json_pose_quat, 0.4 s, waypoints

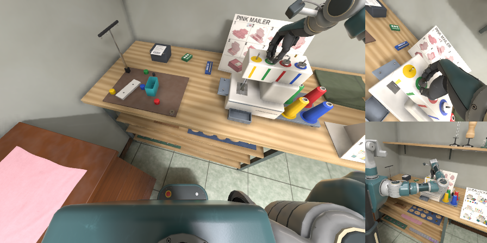R 585 -361 264, 0 -1 -100, 100 -2 0, 24, tips 13 25 125, 24 65 125, 6 63 126, -10 43 56, -22 41 51. Base. Head 0 59. Camera 121 -5 543, 52 0 -86, 0 -100 0
{"arm": {"position": [0.585, -0.361, 0.264], "rotation": [0.003, 0.714, 0.700, -0.002], "gripper": 0.024, "thumb": [0.013, 0.025, 0.125], "index": [0.024, 0.065, 0.125], "middle": [0.006, 0.063, 0.126], "ring": [-0.010, 0.043, 0.056], "little": [-0.022, 0.041, 0.051]}, "base": [0.000, 0.000, 0.000], "head": [-0.001, 1.027]}

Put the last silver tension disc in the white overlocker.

{"arm": {"position": [0.578, -0.298, 0.297], "rotation": [0.005, 0.714, 0.700, -0.001], "gripper": 0.047, "thumb": [0.014, 0.015, 0.125], "index": [0.024, 0.077, 0.126], "middle": [0.006, 0.078, 0.126], "ring": [-0.010, 0.040, 0.062], "little": [-0.021, 0.039, 0.059]}}
